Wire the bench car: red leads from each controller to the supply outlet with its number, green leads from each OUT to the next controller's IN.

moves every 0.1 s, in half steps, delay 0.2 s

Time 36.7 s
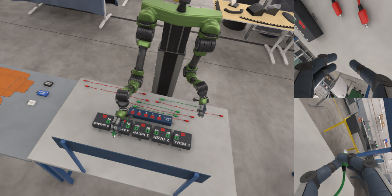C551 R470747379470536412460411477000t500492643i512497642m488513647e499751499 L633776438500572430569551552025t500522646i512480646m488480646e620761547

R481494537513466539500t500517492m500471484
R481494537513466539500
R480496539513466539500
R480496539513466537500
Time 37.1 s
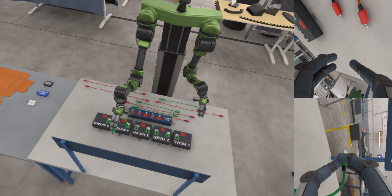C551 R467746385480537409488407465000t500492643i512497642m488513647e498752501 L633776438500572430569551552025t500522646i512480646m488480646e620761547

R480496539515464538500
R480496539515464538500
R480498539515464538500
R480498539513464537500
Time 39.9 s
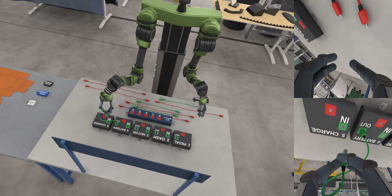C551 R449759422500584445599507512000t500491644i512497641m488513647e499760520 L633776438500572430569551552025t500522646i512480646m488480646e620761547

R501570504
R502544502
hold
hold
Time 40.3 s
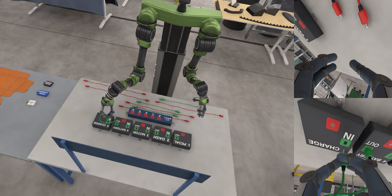C551 R449774424498585448598513517000t500491644i512497641m488513647e503762527 L633776438500572430569551552025t500522646i512480646m488480646e620762547

hold
hold
R498504502500494500500
R496510501502490500500
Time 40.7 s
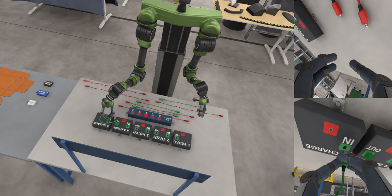C551 R449777424497585448598514517000t500491644i512497641m488513647e504763528 L633776438500572430569551552025t500522646i512480646m488480646e620762547

R494514501502490498500t500516493m500470482
R498514502
R498514502
R500514502500498500500
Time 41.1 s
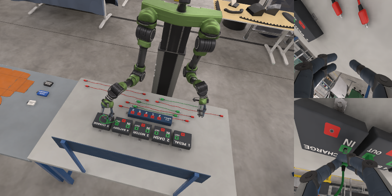C551 R448779424500586448597513522000t500490644i512496641m488512647e503763528 L633776438500572430569551552025t500522646i512480646m488480646e620762547

Rt500518492
hold
hold
hold
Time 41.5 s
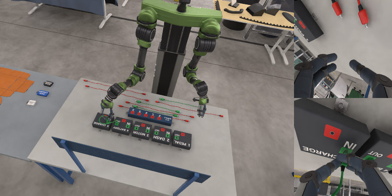C551 R448780424500586448597513523000t500490644i512496641m488512646e503763529 L633776438500572430569551552025t500522646i512480646m488480646e620761547

R503508496t500527484i500486491m500465477
R503512494t500529482i500485490m500464476
R503516494t500529482i500485490
R503520496502500498500t500528483m500463475
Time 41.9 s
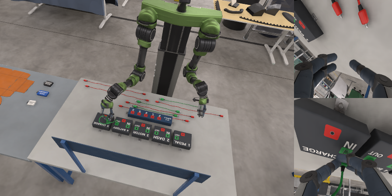C551 R448780424500586448596513523000t500490644i512495641m488512646e503763529 L633776438500572430569551552025t500522646i512480646m488480646e620762547

R503522496
R501522496
R502524498
R502526498
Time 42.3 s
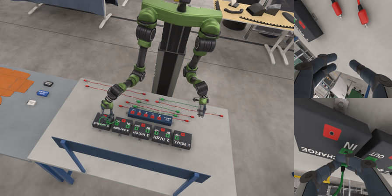C551 R448782423500586448596513523000t500491644i512494640m488512646e503763528 L633776438500571430569551552025t500522646i512480646m488480646e620762547

R502528498t500532477m500469483
hold
hold
hold
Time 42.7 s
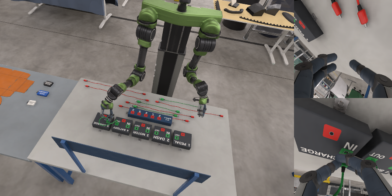C551 R448782423500585448596513523000t500491643i512494640m488512646e503762528 L633776438500571430568551552025t500522646i512480646m488480646e620761547

Rt500529480
hold
R500522500t500523486i500490493m500474488
R502510500t500508496i500496498m500490497
R502498500t500499500i500501500m500501500
R502496498t500498500i500502500m500502500
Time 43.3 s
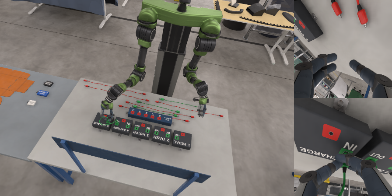C551 R448782423501585448596513523000t500493642i512494640m488514646e503763528 L633776438500571430568551552025t500522646i512480646m488480646e620762547

R502494500i500502500m500502500
R502486500t500502499
R502478502
R502474502
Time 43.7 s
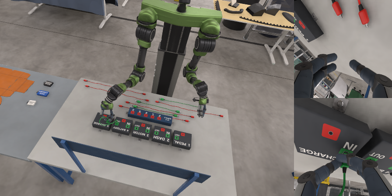C551 R448782422501586449597512523000t500490642i512496640m488517647e503763528 L633776438500572430569551552025t500522646i512480646m488480646e620762547

R502474502
Ri500501500
Rt500498501i500512503m500498500
Rt500495502i500516505
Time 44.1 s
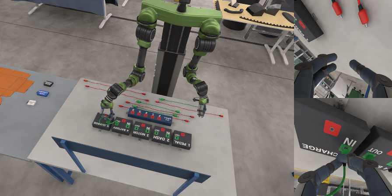C551 R448779422501586449597512523000t500490642i512496640m488517647e502762527 L633776438500572430569551552025t500522646i512480646m488480646e620762547

Rt500494503i500516506
Ri500515506
Ri500514506
Ri500506502
